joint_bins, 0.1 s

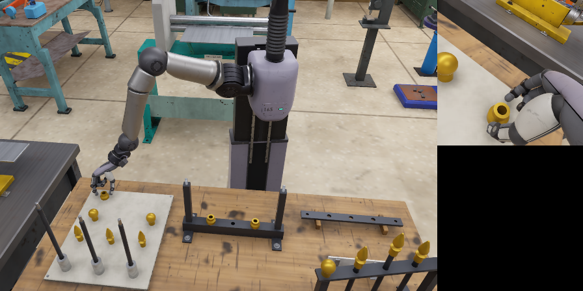R joints 153 56 -55 101 -10 25 39, 286 -616 23, 43 -1 -90, -3 -100 0, 22, tips 12 15 104, 13 63 105, 5 37 62, -8 34 56. Torso joints 829. Base. Camera 1177 -276 906, -79 6 -61, 7 100 0

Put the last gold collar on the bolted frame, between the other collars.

128 128 128 128 128 128 128 68 128 130 128 128 126 128 128 128 128 128 128 128 128 128 128 128
